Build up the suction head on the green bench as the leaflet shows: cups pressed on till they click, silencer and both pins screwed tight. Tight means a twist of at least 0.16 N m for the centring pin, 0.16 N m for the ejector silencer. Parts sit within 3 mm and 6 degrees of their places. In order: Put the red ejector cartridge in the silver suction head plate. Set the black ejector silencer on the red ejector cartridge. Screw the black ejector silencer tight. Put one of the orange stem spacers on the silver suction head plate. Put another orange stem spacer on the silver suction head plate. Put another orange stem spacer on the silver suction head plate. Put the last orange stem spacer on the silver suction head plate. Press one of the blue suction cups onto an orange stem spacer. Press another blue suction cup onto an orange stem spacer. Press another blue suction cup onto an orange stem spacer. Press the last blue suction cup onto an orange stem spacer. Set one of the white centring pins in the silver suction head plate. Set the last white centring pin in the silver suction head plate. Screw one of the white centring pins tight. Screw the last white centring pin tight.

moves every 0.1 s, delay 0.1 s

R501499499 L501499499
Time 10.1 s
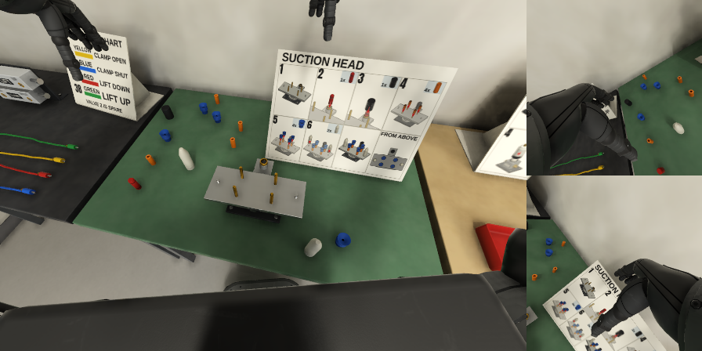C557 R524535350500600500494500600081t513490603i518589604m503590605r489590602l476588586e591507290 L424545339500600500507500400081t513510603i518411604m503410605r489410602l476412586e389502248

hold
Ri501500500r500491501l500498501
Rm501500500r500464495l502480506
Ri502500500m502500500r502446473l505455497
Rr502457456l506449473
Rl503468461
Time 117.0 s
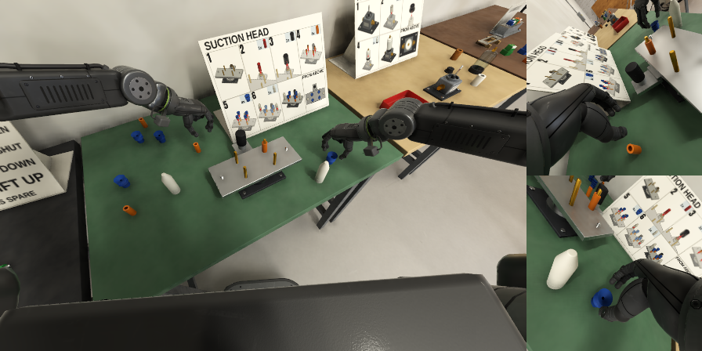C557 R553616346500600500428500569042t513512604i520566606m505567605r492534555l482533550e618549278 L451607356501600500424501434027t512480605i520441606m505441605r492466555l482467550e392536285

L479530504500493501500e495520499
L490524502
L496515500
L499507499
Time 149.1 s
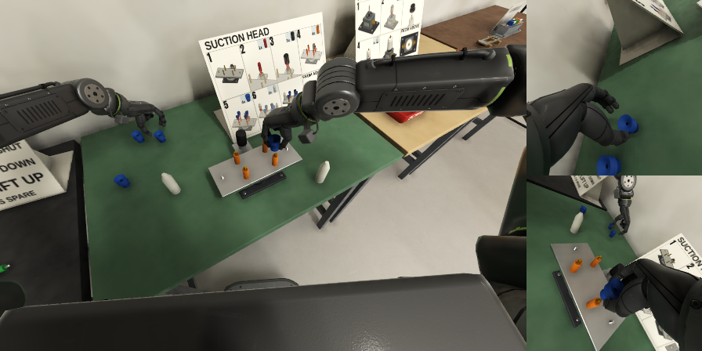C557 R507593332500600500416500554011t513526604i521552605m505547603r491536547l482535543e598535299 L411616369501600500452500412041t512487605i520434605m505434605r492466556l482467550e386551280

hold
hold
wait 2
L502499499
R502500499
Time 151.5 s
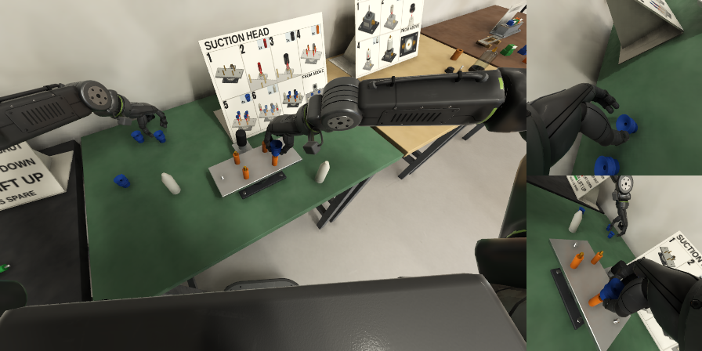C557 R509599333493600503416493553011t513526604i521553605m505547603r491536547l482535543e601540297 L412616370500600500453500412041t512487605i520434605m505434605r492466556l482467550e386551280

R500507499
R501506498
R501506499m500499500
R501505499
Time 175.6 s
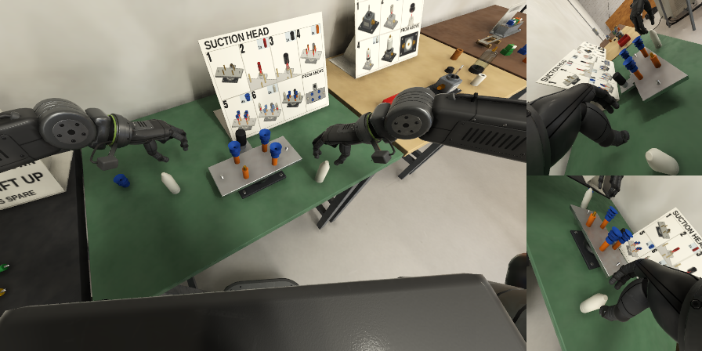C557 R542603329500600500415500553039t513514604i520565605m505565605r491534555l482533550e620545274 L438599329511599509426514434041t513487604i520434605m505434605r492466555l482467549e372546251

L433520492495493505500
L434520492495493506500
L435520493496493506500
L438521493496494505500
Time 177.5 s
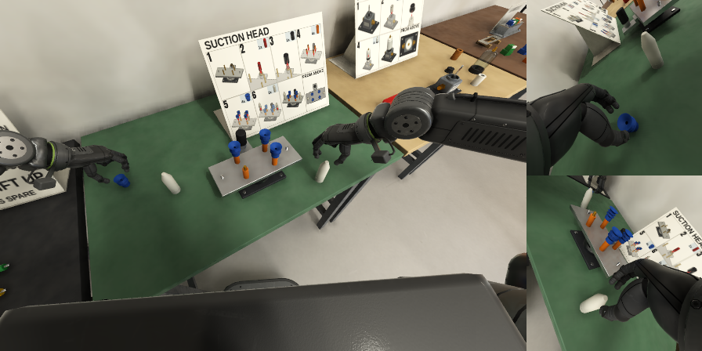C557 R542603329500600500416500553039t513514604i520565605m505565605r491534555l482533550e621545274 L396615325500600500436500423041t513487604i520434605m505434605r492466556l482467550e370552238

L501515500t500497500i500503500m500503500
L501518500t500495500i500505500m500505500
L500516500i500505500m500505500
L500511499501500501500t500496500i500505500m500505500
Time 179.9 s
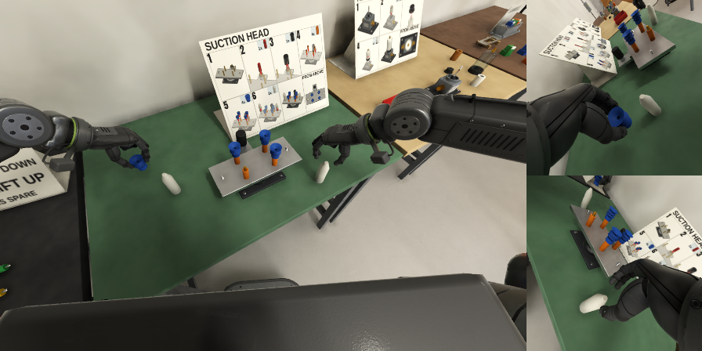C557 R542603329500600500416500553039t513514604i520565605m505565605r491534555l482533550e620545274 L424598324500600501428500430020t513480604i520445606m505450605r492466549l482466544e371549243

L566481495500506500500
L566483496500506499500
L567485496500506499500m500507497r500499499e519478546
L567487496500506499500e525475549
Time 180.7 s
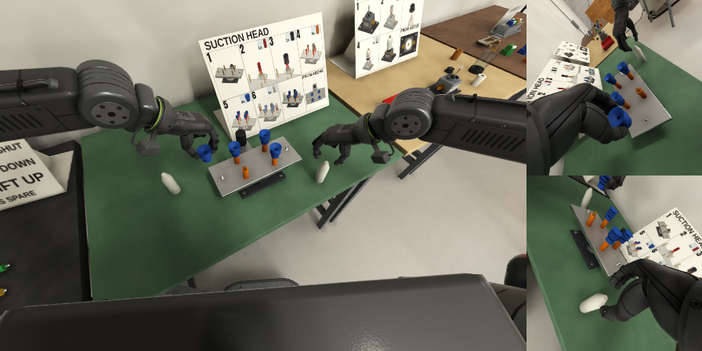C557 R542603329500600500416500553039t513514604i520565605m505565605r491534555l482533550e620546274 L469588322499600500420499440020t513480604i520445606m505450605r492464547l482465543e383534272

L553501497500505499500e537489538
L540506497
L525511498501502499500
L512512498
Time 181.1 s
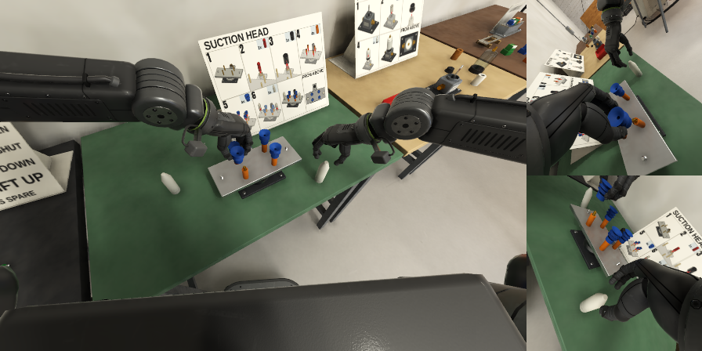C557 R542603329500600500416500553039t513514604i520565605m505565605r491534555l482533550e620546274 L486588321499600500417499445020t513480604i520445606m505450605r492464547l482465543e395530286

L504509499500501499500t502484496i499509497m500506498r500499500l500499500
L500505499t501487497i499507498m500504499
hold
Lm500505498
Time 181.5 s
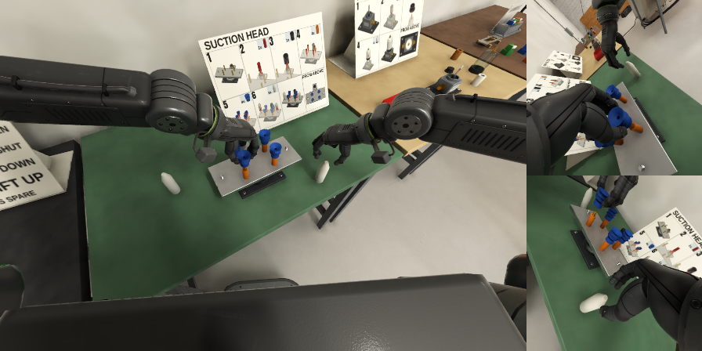C557 R542603329500600500416500553039t513514604i520565605m505565605r491534555l482533550e620546274 L488592321500600500416500445020t513480604i520445605m505449605r492464547l482465543e398531289

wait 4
L499500499
hold
hold
L498500499
L498501501500500499500
L497503502
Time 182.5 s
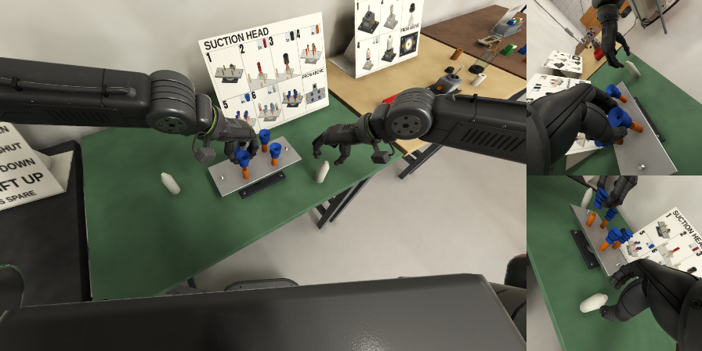C557 R542603329500600500416500553039t513514604i520565605m505565605r491534555l482533550e620546274 L488592322500600500416500445020t513480604i520445606m505449605r492464547l482464543e398531289

L498505502499500499500
L499506500
L500506499
L500506499
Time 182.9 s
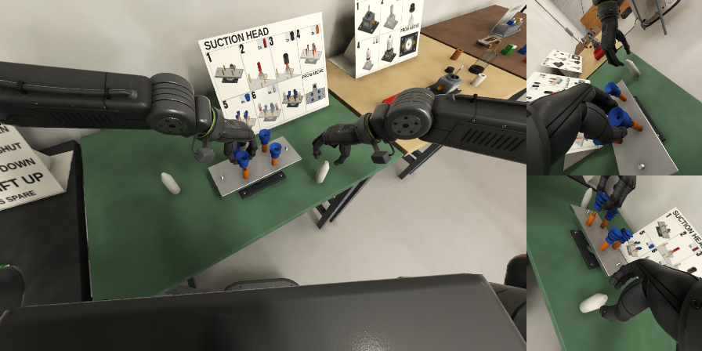C557 R542603329500600500416500553039t513514604i520565605m505565605r491534555l482533550e620546274 L487594322501600499416500445020t513480604i520445606m505449605r492464547l482464543e397533289

L500507499
L499507499
L499507499
L499506499
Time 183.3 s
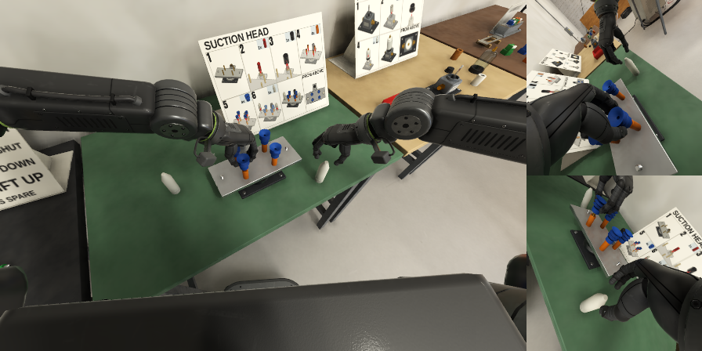C557 R542603329500600500416500553039t513514604i520565605m505565605r491534555l482533550e620546274 L487596322501600499416500445020t513480604i520445606m505449605r492464547l482464543e397534289

L499507498
L499507498
L499506499
L499505499t501486497i499508498
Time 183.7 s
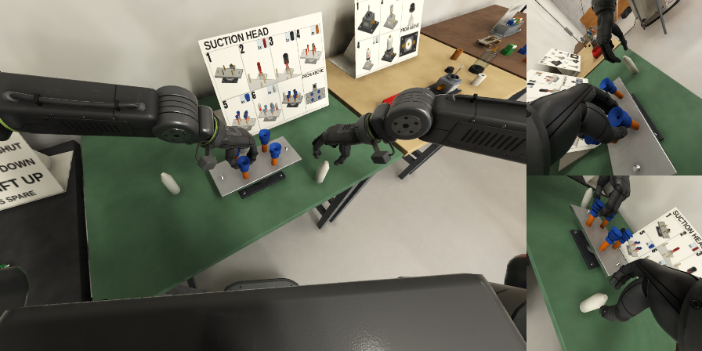C557 R542603329500600500416500553039t513514604i520565605m505565605r491534555l482533550e620546274 L487598322501600499416500445020t513480604i520445606m505449605r492464547l482464543e397536290

Lt501485496i499509497m500506497
L499504499t501483496i499510497m500507497
Lt502482495i499511497
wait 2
R499511499 L499500498
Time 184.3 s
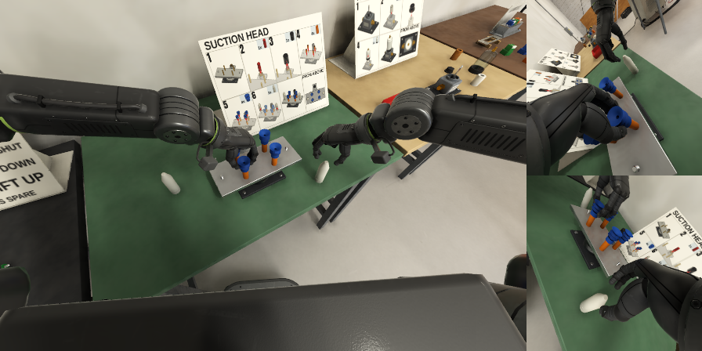C557 R542603329500600500416500553039t513514604i520565605m505565605r491534555l482533550e620546274 L487599323501600499416500445019t513479604i520445606m505450605r492464547l482464543e397536290

R500523499t500502500i500498500m500498500 L499498498t501487497i499508498m500505498
R500529499t500505500i500495500m500496500 L499497498t500496499i500503499m500502499
R500526499m500496500 Lt500501500i500500499m500500499
R499518499t500504500i500495500m500496500 L499497498t500501500i500499500m500499500
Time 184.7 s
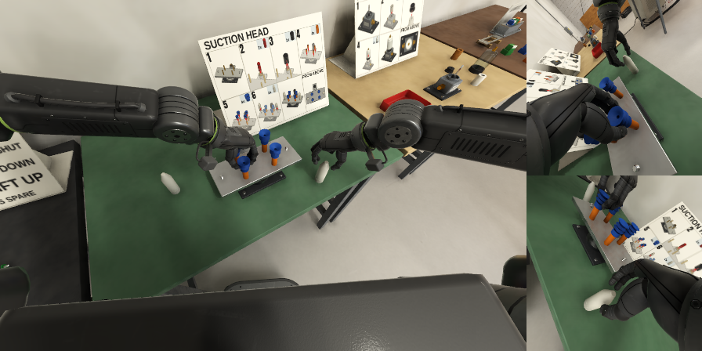C557 R542611329500600500415500553031t513518604i520561605m505561605r491534555l482533550e620548275 L487598322501600499416500445022t513480604i521444606m505448605r492464547l482464543e397536290

R499511499t500504500i500495500m500496500 L500496498t500502500i499499500m500499500
Rm500496500 L500490498t500502500i499498500m500498500e501492499
Rt500504500i500495500m500496500 L500484499t500506500i500494500m500493500r500501501l500501501
Rt500499500i500495500m500496500 L499478499t500506500i500493500m500487499r500500503l500500502
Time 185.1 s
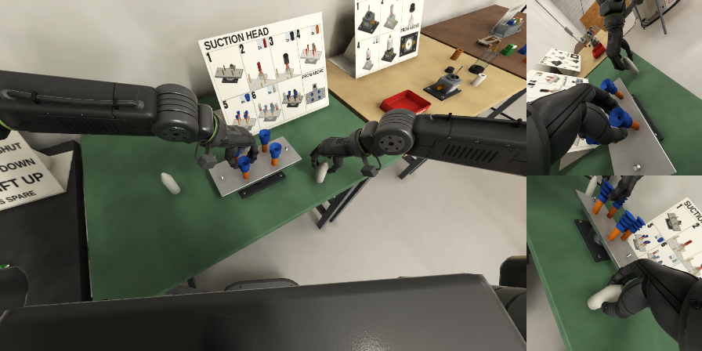C557 R542614329500600500415500553025t513520604i520557605m505557605r491534555l482533550e619549276 L487597322501600499416500445026t513482604i520441606m505446605r492464547l482464543e397535290

Ri499500500m500496500 L499476499t500504500r500502505l500501503
Rm500496500 L499482499t500501500m500495500r500501503l501502505
Ri500502500m500496500 Lt500499500r500502503
Rt500504500i500497500m500499500 L500497499r500501503l500500502
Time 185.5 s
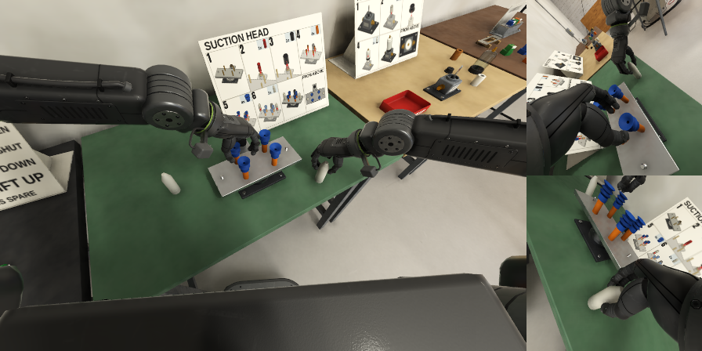C557 R542614329500600500416500553024t513518605i520556605m505553605r491534555l482533550e619549276 L487590322501600499416500445039t513487604i520435606m505435605r492466552l482467548e397531288

Rt500510498i500495499m500498499r500500498l500500499 Ll500500501
Rl501500498 Ll500500501
Rm500497498r500500497 Lr500500501
R500494499500499500500t501510498i499494499m500495498l501500498 L495498499500499500500r500500501
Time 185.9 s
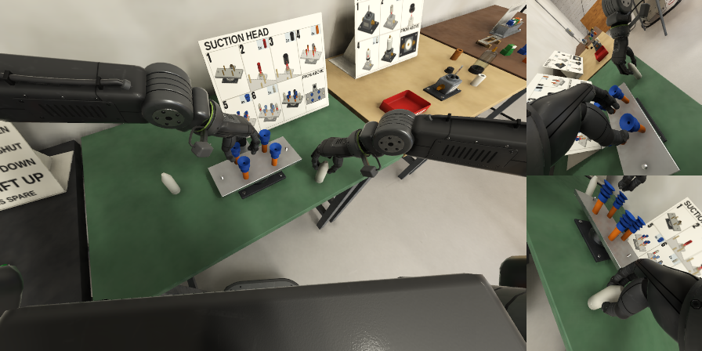C557 R542614329500600500416500553021t512520604i520555605m505554605r491534554l482533549e619549276 L487590322501600499416500445038t513486604i520435606m505435605r492466554l482467549e397531288

R499483499500498500500t501511498r500500498l501500498 L486496498500498500500l500500501
R496469501500496500500i499493498m500494498r500500498 L472496497501495500500
R489455504500493500500t501512497r500500498l500500498 L457499496501493500500
R480448511500490500500r500500498l500500498e488480517 L446504496501491500500e464510461
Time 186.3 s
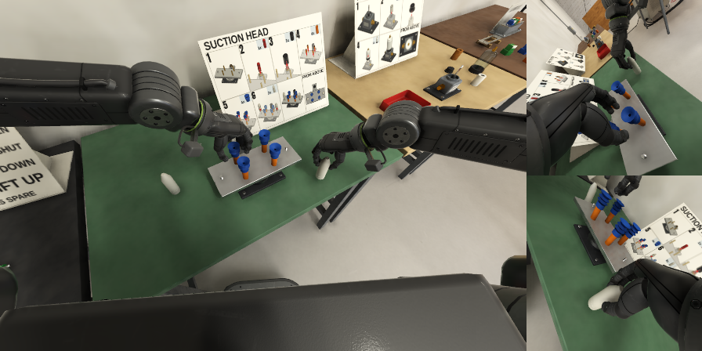C557 R541606330500600500413500550021t512520605i520554605m506553605r492533551l483533546e619547276 L479589322501600500419501441038t513486604i520435606m505435605r492466555l482467550e390532282

R469448518500488500500t502513497m499494498r500500498e479476530 L440509496500491500500e463514455
R461455524500487500500t502512497r500501498l500501498e471476539 L437512496500490501500e465518451
R455465527500487500500t502513497i499493498 L437514496500490501500e469521450
R455477527500488500500t502515496i499492498m500494497 L438514496500490501500e473521449
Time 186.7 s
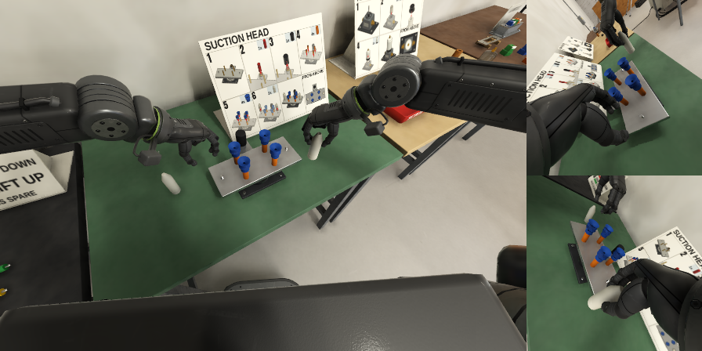C557 R531592336500600500408500539021t513520604i520554605m505552605r492534549l482534544e614541284 L462592321501600500425501434038t513486604i520435606m505435605r492466555l482467550e381536270

R458490524500490501500t501516496m500493497r500501499l500501499 L441515495500491501500
R468501519501492501500t501517495i498491497 L447516495500491501500
R480510511r500501499 L455516496500492501500
R492513505501497500500 L467516497500494501500
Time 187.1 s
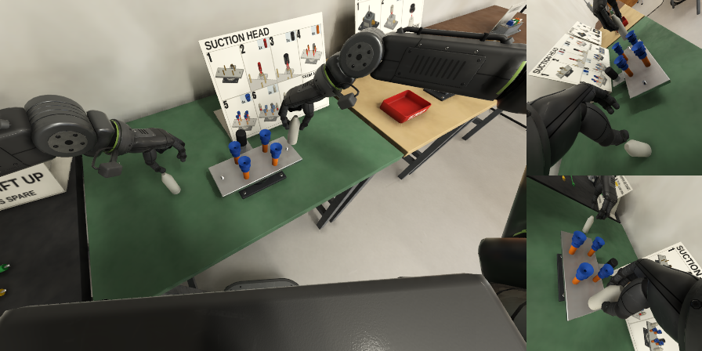C557 R518589345500600499404500527020t512521604i520554605m505552605r492535548l482535543e601538298 L441598320501600501434501425038t513486604i520435606m505435605r492466555l482467550e372545250

R498510501 L480516498
Rt501512497i499494498m500495498r500501499 L491513498
R501502499 L497507499500499501500
hold
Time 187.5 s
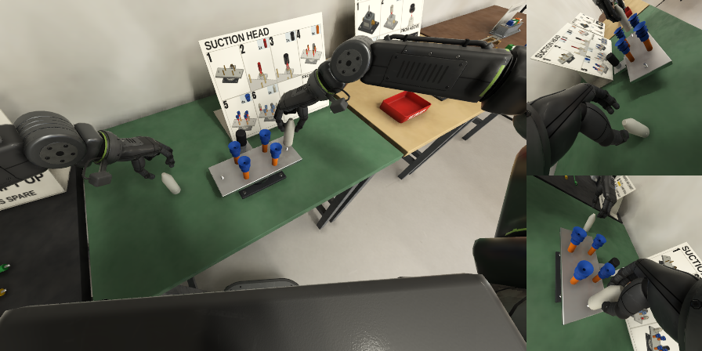C557 R517591346500600500403500525020t512521604i520554605m505552605r492536547l482535543e600539299 L435602320501600501436501423038t513486604i520435606m505435605r492466555l482467550e371548246

hold
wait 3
R501499499 L502500499
R502499499 L502499499
hold
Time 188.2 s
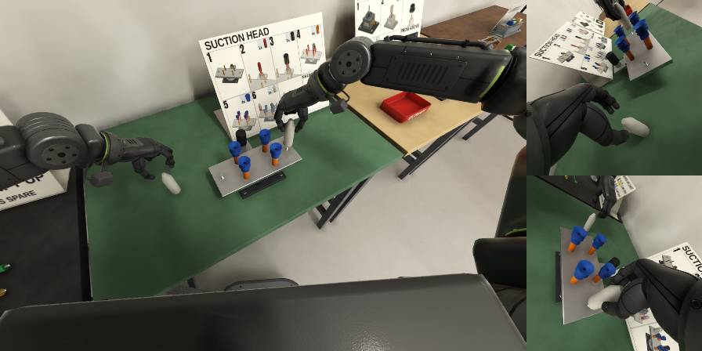C557 R517592345500600500403500526021t512521604i520555605m505552605r492536547l482535543e600539299 L435603320500600501436500423038t513486604i520435606m505435605r492466555l482467550e371548246

L501499499
hold
hold
R500506500500500501500
R500511501499500502500
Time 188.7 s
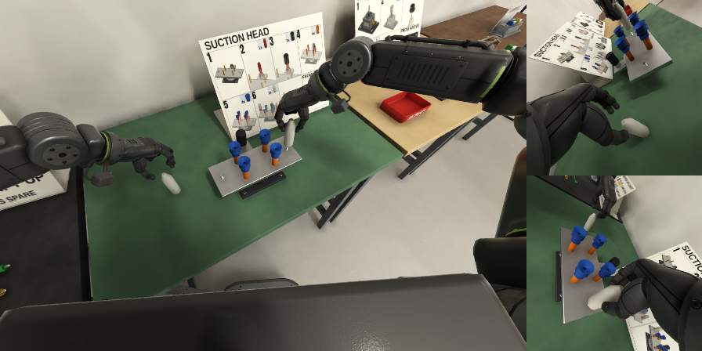C557 R517592346500600500403500526021t512521604i520555605m505552605r492536547l482535543e600539299 L435603320500600501436500423038t513486604i520435606m505435605r492466555l482467550e371548247

R500512501
R500508500
R501506500
R501505499
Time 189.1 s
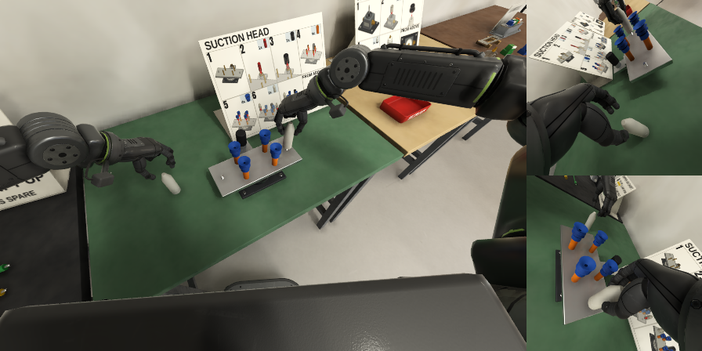C557 R517595346499600499403499526021t512521604i520555605m505552605r492536547l482535543e600542299 L435603320500600501436500423038t513486604i520435606m505435605r492466555l482467550e371548246

R501506499
R500506499
hold
hold
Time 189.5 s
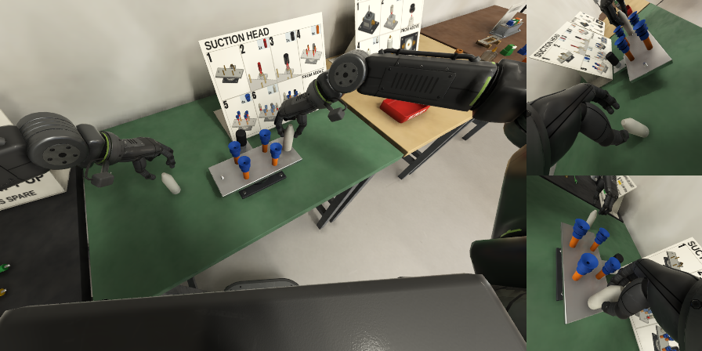C557 R517597346499600499403499526021t513521604i520555605m505553605r492536547l482535543e600543299 L435603320500600501436500423038t513486604i520435606m505435605r492466555l482467550e371548247

R501501499t500513497i499492498m500494498
Rt500515496m500493497
Rt501517496i499491498
hold
L500501500
L499504501
L499510501
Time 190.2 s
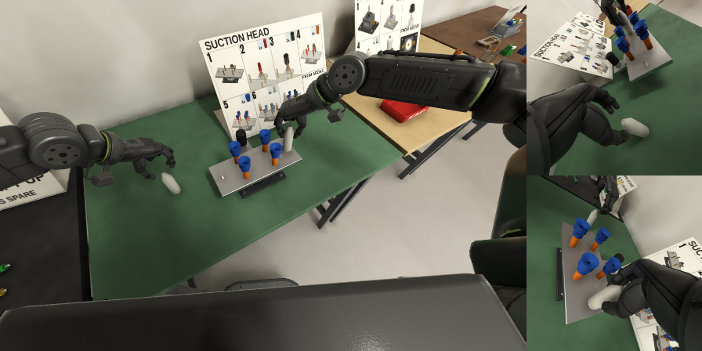C557 R517598346499600499403499526020t513521604i520554606m505553605r492536547l482535543e600543300 L435603320500600501436501423038t513486604i520435606m505435605r492466555l482467550e371548247

L500518501
L500523500t500495500i500506500m500505500
L500526500
L500522499500500500500i500506500m500505500
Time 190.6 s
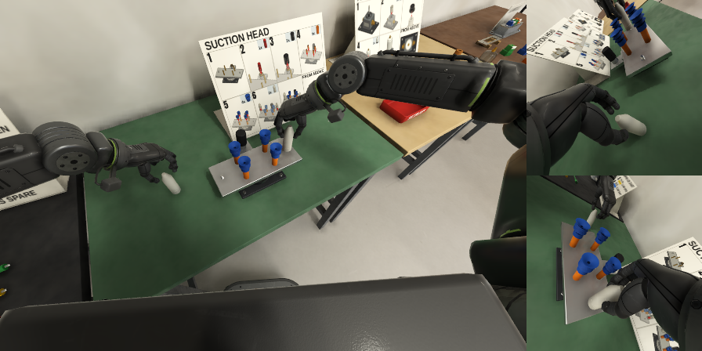C557 R517598346499600499403499526020t513521605i520554606m505552605r492536547l482535543e600543299 L435609320500600500436500423033t513484604i520438606m505438605r492466555l482467550e372548248

L501515499t500497500i500507500m500505500
Lt500497500i500506500m500505500
Lt500497500i500507499m500505500
Lt500501500i500502499m500505500
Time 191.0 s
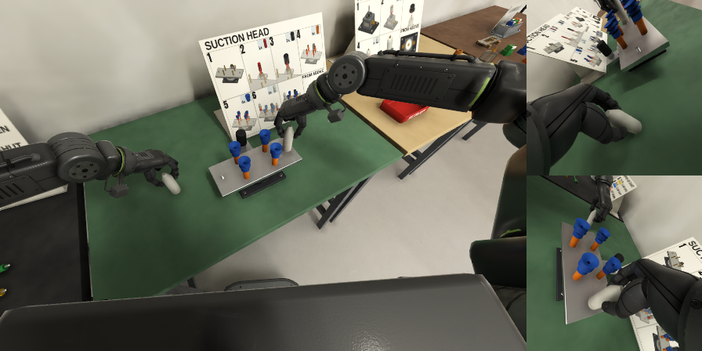C557 R517598346499600499403499526020t513521605i520554606m505553605r492536547l482535543e600543299 L435614320500600500436500423023t512481604i520445606m505445605r492466555l482467550e372550250

Lm500505500
Lm500505500
Lm500505500
Li499500500m500503500
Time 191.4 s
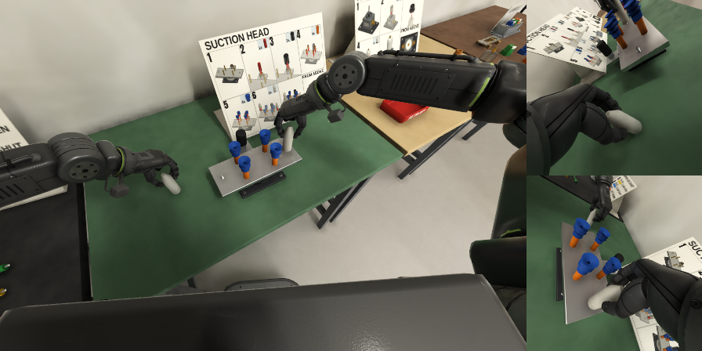C557 R517598346499600499403499526020t513521605i520554606m505553605r492536547l482535543e600543299 L435614320500600500436500423023t512483604i520446605m505450606r492466555l482467550e372550250

Lt501493499i499502500m500502499
L501499499t501488498i499504499m500503498r500500498l501500498
L502490499
L506478499500501500500t500488497i500505498m500505497r500500497
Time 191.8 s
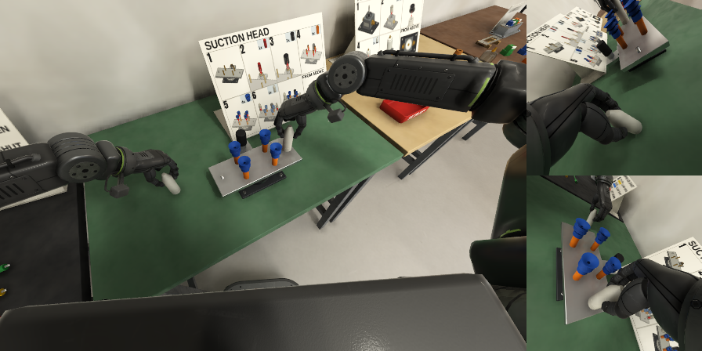C557 R517598346499600499403499526020t513521605i520554606m505552605r492536547l482535543e600543299 L435614320500600500436500423020t513481604i520446605m505450606r492466554l482467549e372549249

L518467500500502500500l500500498e503488509
L533461500500503500500i499507498m500507497r500500498e507482522
L546460500500504500500t501489498r500500498l500500498e512476533
Re499498501 L554463499500504500500t501488498r500500498l501500498e516476540
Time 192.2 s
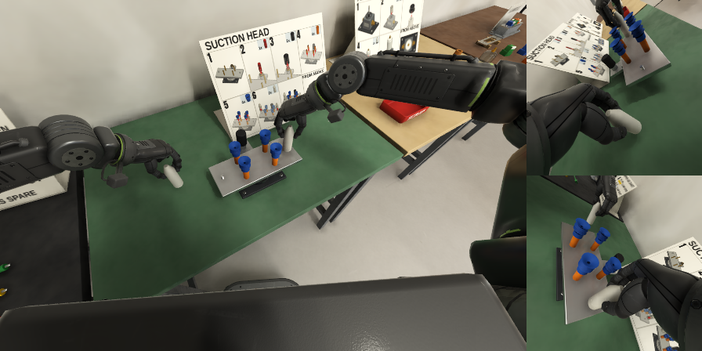C557 R517598346499600499403499526020t513521605i520554606m505552605r492536547l482535543e600543300 L442604321500600500434500425019t512480604i520446605m506450605r492467552l482467547e373547252

L558467499500504500500t501486497i499507498m499507497r500500498e521475545
L558471499500504500500t502483496i499508498m499508497r500500498l500500498e526475547
L553477500500504500500e527477543
L546484499500504500500r500499498e524482536
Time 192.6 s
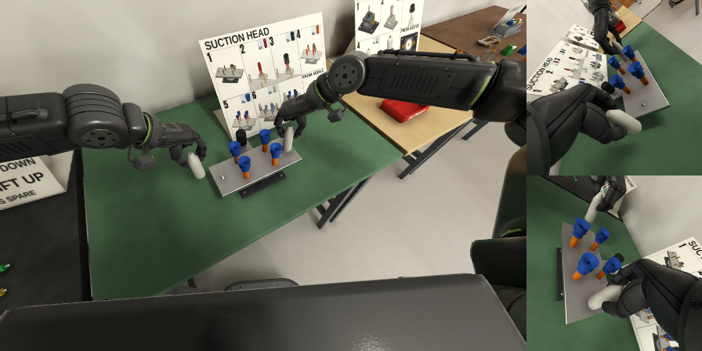C557 R517598346499600499403499526020t513521605i520554606m505553605r492536547l482535543e600542299 L463591321499600500431500428019t512480604i520447605m505451605r492467549l482467544e381536270

L533494499m500508496l500499499e518489526
L521501499
L510505499t501488497i499506498m500506497r499499499l500499499
L504504499l500499499
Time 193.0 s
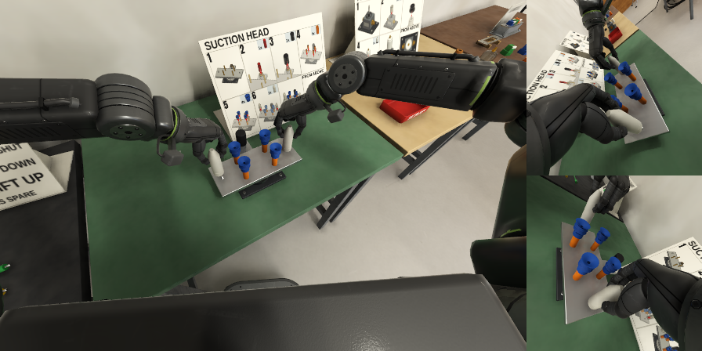C557 R517598346498600499403499526020t513521605i520555606m505553605r492536547l482535543e600542299 L472591321499600500429499430019t513480604i520447605m506451605r492466548l482466543e387533277

L501503499500500499500
L500501499r500499500
hold
hold
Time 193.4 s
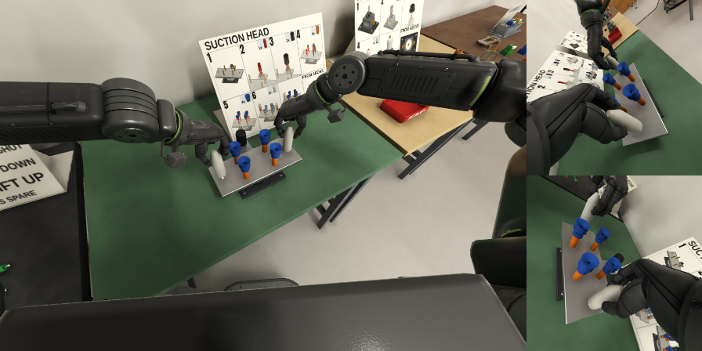C557 R517598346498600499403499526020t513521605i520555606m505553605r492536547l482535543e600542299 L472592321500600500429500430019t513480604i520447605m506451605r492465547l482465543e387534277

L499500501
L499502503
L499506503
L500509501
L500509500
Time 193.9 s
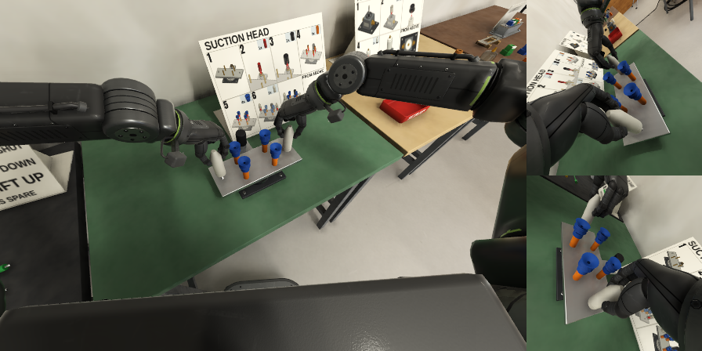C557 R517598346498600499403499526020t513521605i520555606m505553605r492536547l482535543e600542299 L472592322500600500429500430019t513480604i520447605m506451605r492464547l482465543e387534277

L500507499
L500506499
L500505499
L500506499
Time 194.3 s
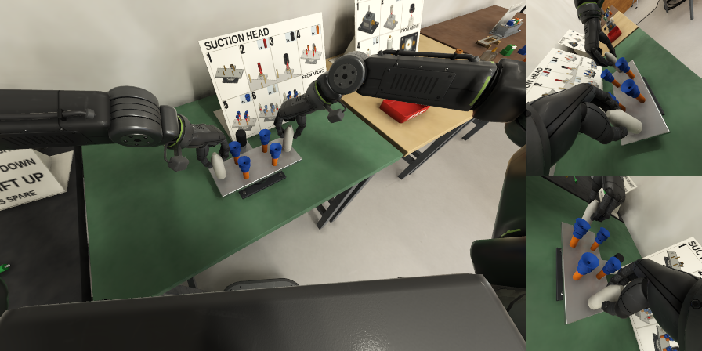C557 R517598346498600499403499526020t513521605i520555606m505553605r492536547l482535543e600542299 L472596322500600500429500430019t513480604i520447605m506451605r492464547l482465543e386536278

L500506500
L501505500
L501502499
hold
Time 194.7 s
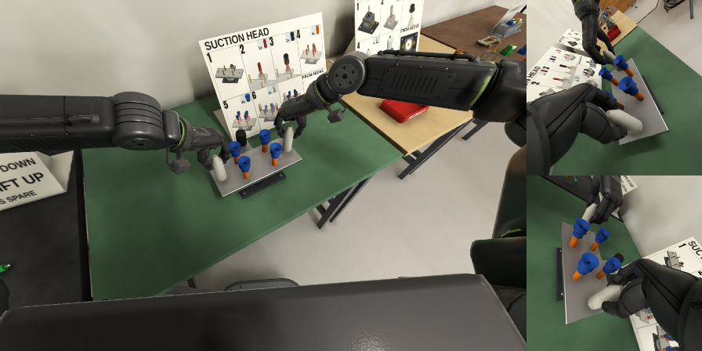C557 R517598346498600499403499526020t513521605i520555606m505553605r492536547l482535543e600542299 L472598322500600500429500430019t513480604i520446605m506451605r492464547l482465543e387537279

Lm499505498
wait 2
R502501498501508499500t500508498i499495499m500496499 Lt500494499i499503499m500503499
R503500497501514499500t500499500i500499500m500499500 L500499499t501500500i500501500m501500500
R503500497501514499500i500501500m500501500 L500499497500498500500t500501500i500499500m500499500
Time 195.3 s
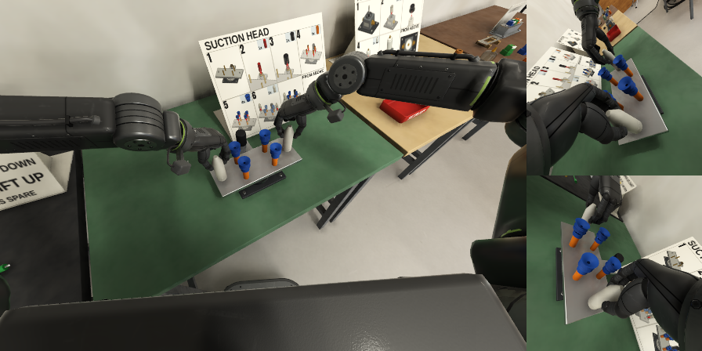C557 R517598346499600499404499528020t513521605i520555606m505553605r492536547l482535543e600542299 L472598322500600500429500430019t513480604i520446605m505451605r492464547l482465543e387537279

Rm500499499 L500499494500496500500t500502500i500499500m500498500
L500499494500496500500t500502500i500498500
Lt500503500i500498500m500498499
Rt500502500i499497499 L501500497t500504500i500494500m500491499r500500502l500501503
